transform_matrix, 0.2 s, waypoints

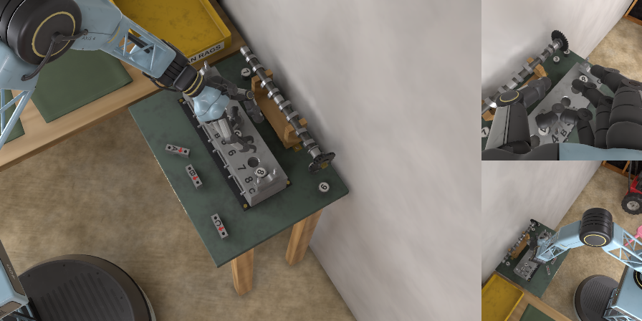R 796 25 1009, 46 -61 -64, -81 -58 -2, 39, tips 0 -33 176, 30 60 178, 0 30 178, -30 -25 119. Base. Camera 457 -496 2252, 20 34 -92, 85 -53 -1
matrix: 0.362 -0.811 0.459 0.796 -0.533 -0.584 -0.612 0.025 0.764 -0.023 -0.644 1.009; gripper: 0.039; thumb: 0.000 -0.033 0.176; index: 0.030 0.060 0.178; middle: 0.000 0.030 0.178; ring: -0.030 -0.025 0.119
base: 0.000 0.000 0.000

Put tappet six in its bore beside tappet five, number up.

matrix: 0.411 -0.713 0.569 0.798 -0.436 -0.701 -0.564 -0.001 0.801 -0.016 -0.598 1.006; index: 0.030 0.061 0.178; middle: 0.000 0.030 0.179
